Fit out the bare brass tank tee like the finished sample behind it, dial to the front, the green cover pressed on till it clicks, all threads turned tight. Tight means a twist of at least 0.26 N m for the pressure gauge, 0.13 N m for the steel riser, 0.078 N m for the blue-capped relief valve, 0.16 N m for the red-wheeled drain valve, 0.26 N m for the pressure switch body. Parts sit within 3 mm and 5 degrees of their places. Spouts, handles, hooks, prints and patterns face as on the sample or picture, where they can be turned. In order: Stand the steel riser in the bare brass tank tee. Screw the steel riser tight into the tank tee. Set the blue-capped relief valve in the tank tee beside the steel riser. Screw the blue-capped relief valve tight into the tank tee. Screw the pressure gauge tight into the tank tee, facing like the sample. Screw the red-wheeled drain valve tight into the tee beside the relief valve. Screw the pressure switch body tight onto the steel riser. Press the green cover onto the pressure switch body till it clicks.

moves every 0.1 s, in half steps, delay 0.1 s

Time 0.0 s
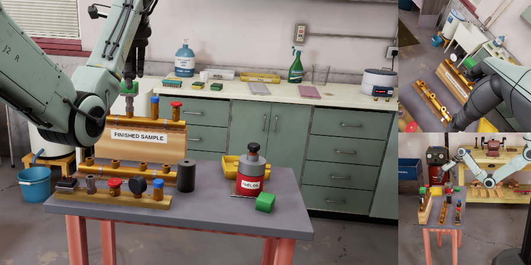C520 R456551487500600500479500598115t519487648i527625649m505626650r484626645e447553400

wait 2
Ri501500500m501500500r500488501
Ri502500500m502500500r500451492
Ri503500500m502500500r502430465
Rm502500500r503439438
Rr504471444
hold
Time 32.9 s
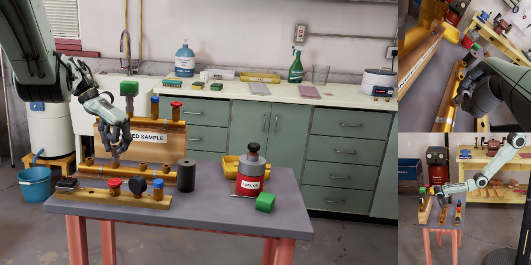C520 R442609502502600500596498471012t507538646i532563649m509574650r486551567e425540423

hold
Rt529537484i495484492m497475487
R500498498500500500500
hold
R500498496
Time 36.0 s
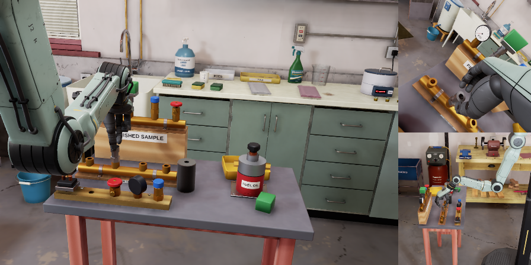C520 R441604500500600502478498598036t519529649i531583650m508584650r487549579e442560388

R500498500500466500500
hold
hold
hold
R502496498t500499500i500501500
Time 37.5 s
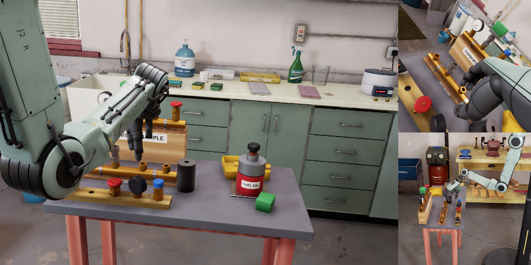C520 R466601476499600502475498597049t519522649i531590650m508590650r487549579e444564369

R566516435498514500500
R553524448498510498500
R530528472
R509530491
R502520500
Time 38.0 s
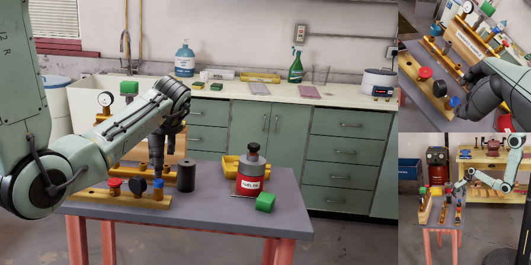C520 R480607462499600501484498599049t519522649i531590650m508590650r487549579e442565362

R500506500500502500500
hold
hold
hold
hold
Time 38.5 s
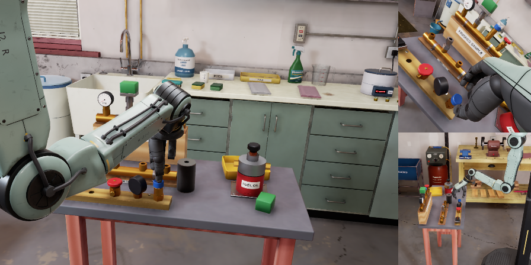C520 R480608462499600501485499599049t519522649i531590650m508590650r487549579e442565362

hold
R500500502
hold
hold
hold
R500508500t500505500i500496500m500497500
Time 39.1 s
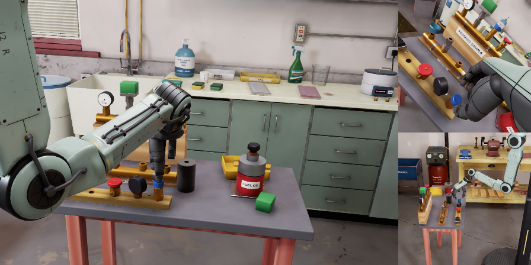C520 R480608463499600501485499599049t519522649i531590650m508590650r487549579e442565362

R500518500t500506500i500495500m500495500
R498526500500498500500i500495500m500495500
R498528500t500504500i500495500m500495500
R500524500t500504500i500495500m500495500
R500520498t500504500i500495500m500495500
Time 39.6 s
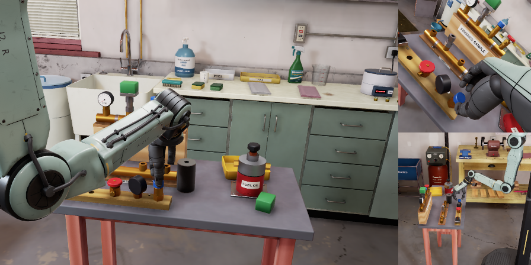C520 R480614463499600501484499599036t519529649i531583650m508584650r487549579e442565362

R500512500t500504500i500495500m500495500
R500508500t500504500i500495500m500495500
R500504500t500499500i500495500m500495500
Ri500495500m500495500
Ri500495500m500498500
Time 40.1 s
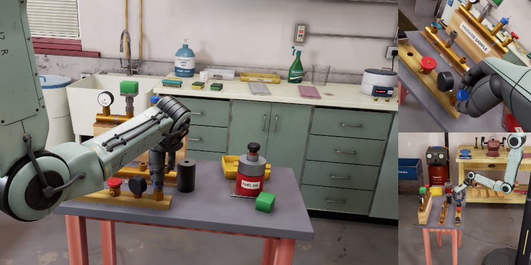C520 R480617463499600501484499599026t519531649i531575650m508576650r487549579e442565362

Ri500495500m500501500
Ri500497500
Rt501515497i499494498m500493498r500500499
Rt502526493i498490496m499488495r500500496
R500498500t502520495i498492497m499491497
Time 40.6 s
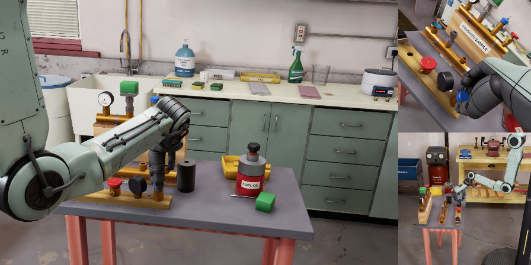C520 R480617463499600501484499599022t519532649i531572650m508574650r487549578e442565362

R500484500t503522494i498490496m499490496r500500496
R500464500t503526492i498488495m500488495r500500497
R498442504500498500500t503528491i498487495m500487494r500500497
R495426512500492500500t503529490i497486495m499486494r500501497
R485430537500476500500t504533488i497485494m499484493r500501497
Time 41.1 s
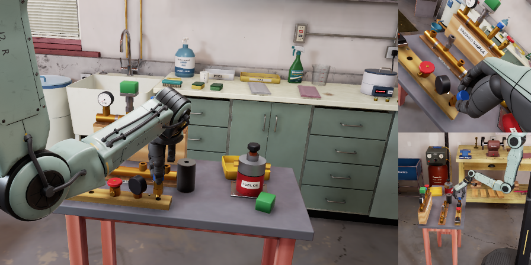C520 R479608463499600502483498599021t519533648i531571650m509574649r487549573e443565364

R472446564500458500500t504536486i497483493m499483492r500501497
R465470581498448500500t504538485i497481492m499482491r500501497
R462488587500446500500r500501497
R460496587500446500500r500501498
R462498585500446500500
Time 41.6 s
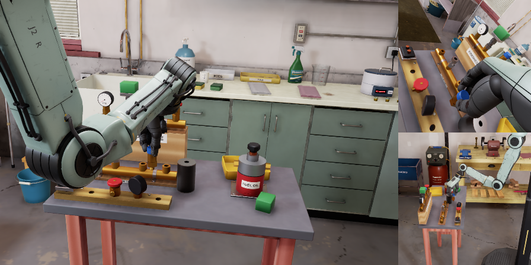C520 R471598482500600501444499583019t519534648i531571649m507574649r487551568e454559388

R465500577502450502500
R470508564502458502500
R483518539502474500500
R493524517502490500500
R498516502
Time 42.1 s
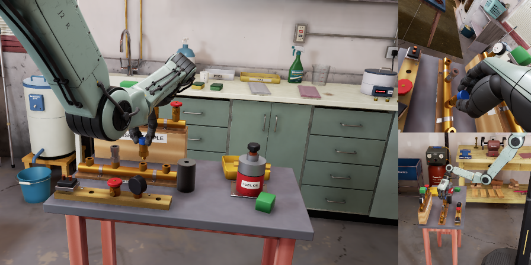C520 R464601498500600500418499558019t519534648i531571649m507574649r487551568e458550405

hold
hold
R500500500500500500500
hold
R498502500
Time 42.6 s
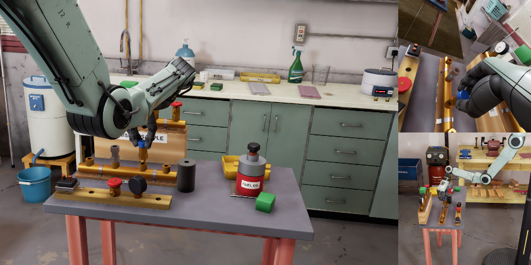C520 R463602498499600501418499558019t519534648i531571649m507574649r487551568e458550405

R498504500
R498506498
R500508500
R500510500
R500508500
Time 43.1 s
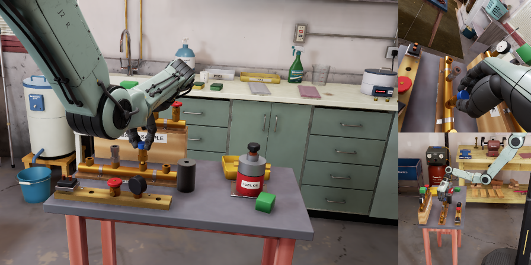C520 R463605498499600501418499558019t519534648i531571649m507574650r487551568e458550405

R500508500
R500508500
R500498500500500500500
hold
hold
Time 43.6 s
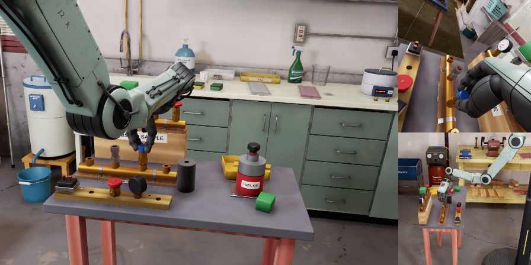C520 R463606498499600501418499558019t520534648i531571649m507574649r487551568e458550405

hold
hold
hold
R498500502502504500500
R498502502502512500500
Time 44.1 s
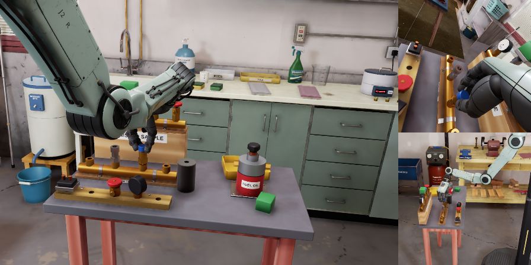C520 R463606498499600501419499558019t520534648i531571649m507574649r487551568e458551404

R498502502500526500500
R498502504500538500500
R498502504500542500500
R498502502500542500500
R500502502500542500500
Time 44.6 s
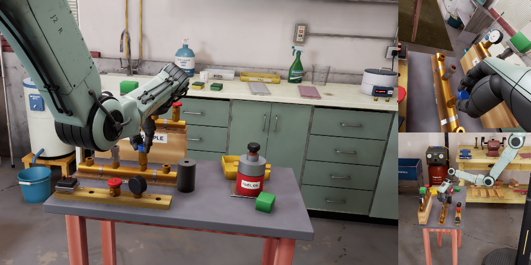C520 R463606498500600501439499579019t520534648i531571649m507574649r487551568e454556396

R500502502500538500500
R500500502500522500500
hold
hold
Rt501529490i497487495m500486494
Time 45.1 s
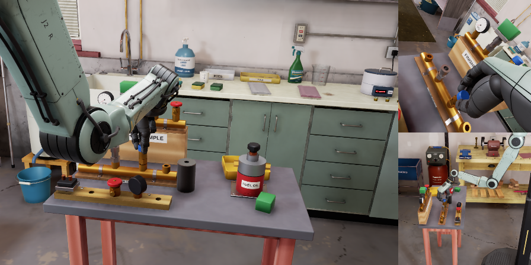C520 R463606498499600501458499591019t520534648i531571649m507574649r487551568e451558392

R500500502500502500500t500510497i499495498m500495498
Rt500499500i500501500m500501500
hold
R500496500i500501500m500501500
R500490500t500501500i500501500m500501500
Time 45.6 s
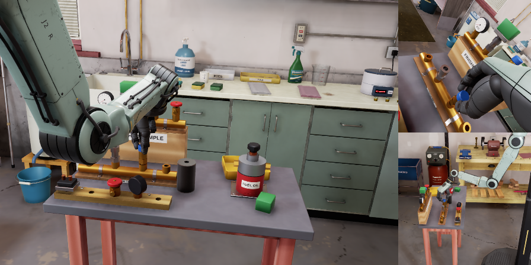C520 R463605498499600501458499591024t520531649i532572649m507575649r487551568e451558392

R502482500t500499500i500503500m500503500
R502478500t500495500i500510500m500507500r500499503
R502482500500498500500t500495499i499510500m500507500r500499506
R502488500t500497500m501505500r500499506
Rt500501500r500499507
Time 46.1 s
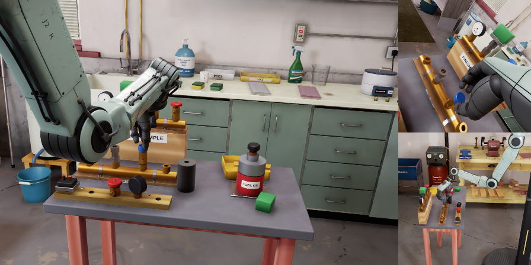C520 R464601499499600501458499591038t519526648i531583649m507583649r487550573e452557393

Rr500499506
Rr500499505
hold
hold
R500506500
R500514500
